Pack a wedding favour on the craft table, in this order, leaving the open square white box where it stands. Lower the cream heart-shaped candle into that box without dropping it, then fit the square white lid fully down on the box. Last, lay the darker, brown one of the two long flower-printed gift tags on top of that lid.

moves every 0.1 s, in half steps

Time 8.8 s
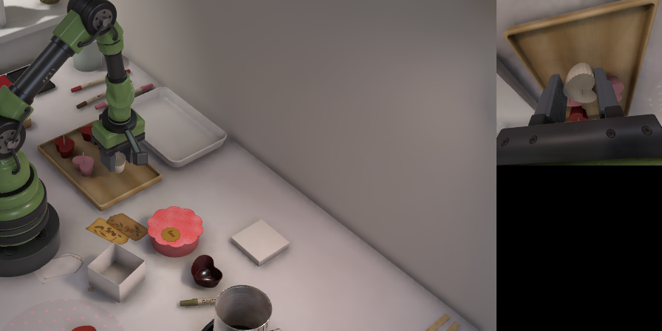C541 R454772561493599508426501433036

R545438428498490500500
R562470405498488500500
R569494391498488500500
R568502387500488500500
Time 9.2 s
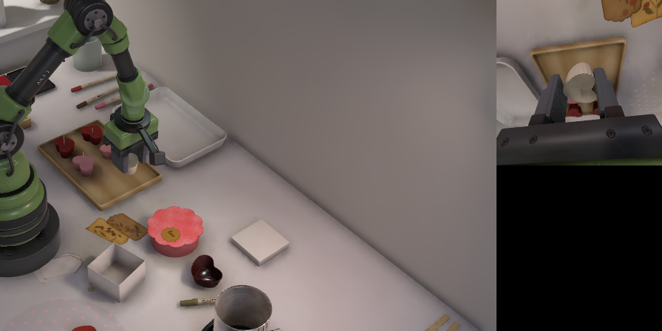C541 R463764548492599507431500428036

R560506381500488500500
R547506376500488500500
R531508371498488500500
R513508370498488499500
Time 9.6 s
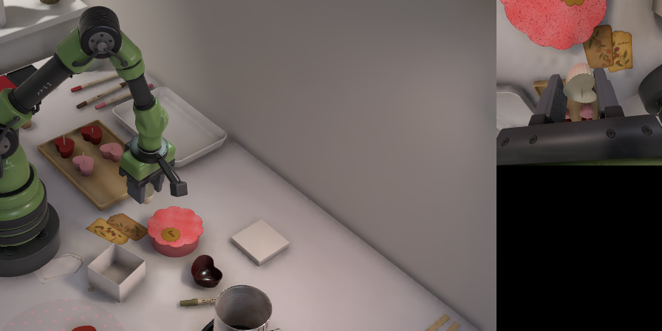C541 R472765528492599508435500424036

R494506368498488499500
R478506370498488499500
R462506375498488500500
R455506385498488500500
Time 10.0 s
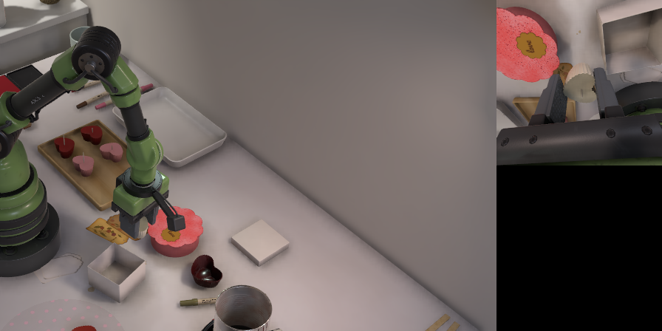C541 R469766506492599507441501419036

R455504404498490500500
R465504428498492500500
R478502460
hold
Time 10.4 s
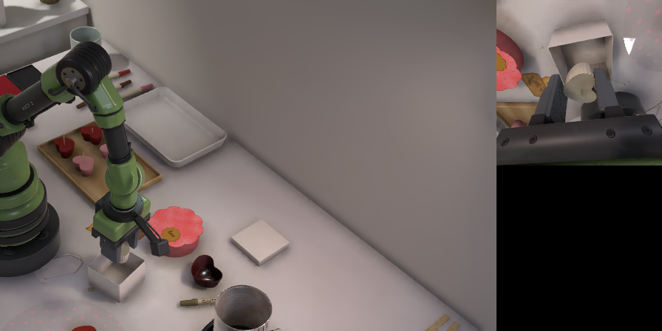C541 R463767493492599506445500417036

hold
hold
hold
R498518499
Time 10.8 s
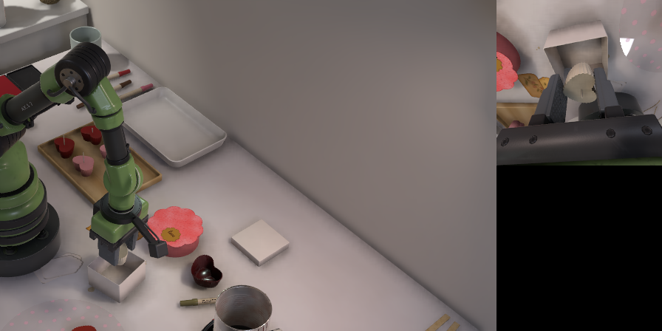C541 R463767492491599505445500416036

R497536497
R497552497
R500556498
R500556500
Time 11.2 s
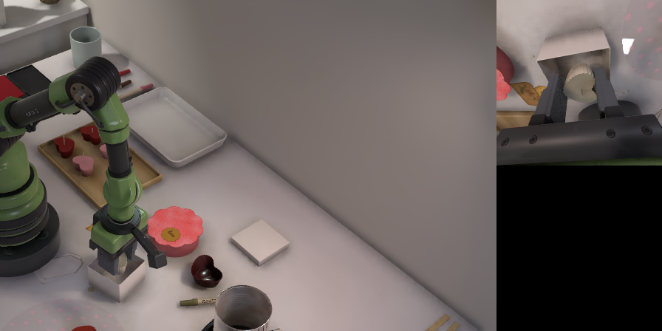C541 R462773492491599506445500416036

R500554500
R500542500
R500528500
R500514500
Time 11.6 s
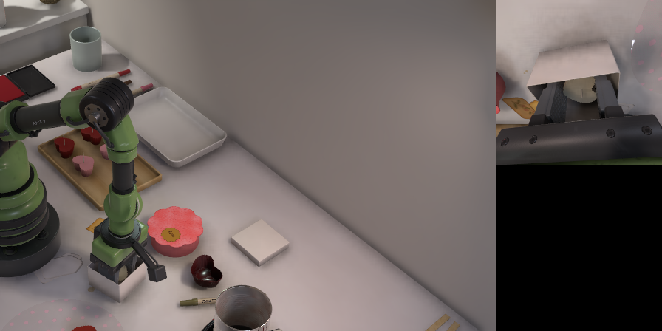C541 R462781492491599506445500416036

hold
hold
hold
R500500500500500500504
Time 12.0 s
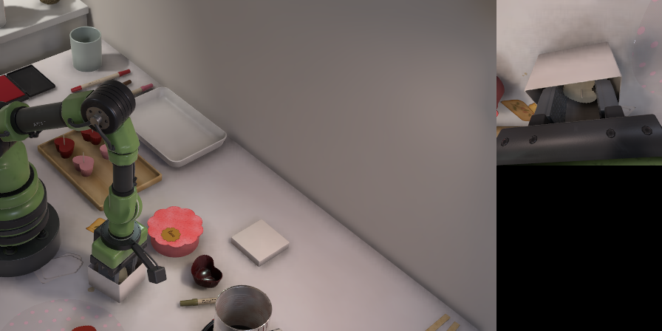C541 R462782492491599505445500416036

hold
R500496500
R500472500
R502444501
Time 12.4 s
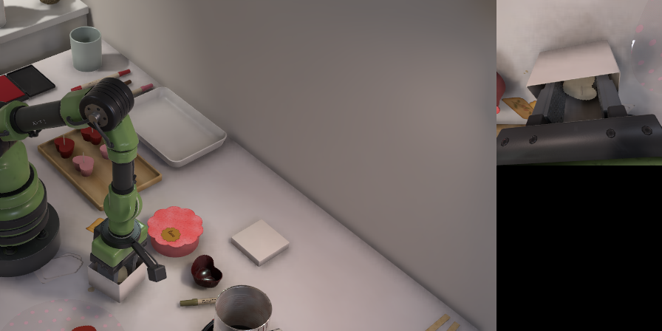C541 R462780492491599505445500416040

R514416507498504499500
R531406517497506495500
R562430537492508492500
R591464555489510490500
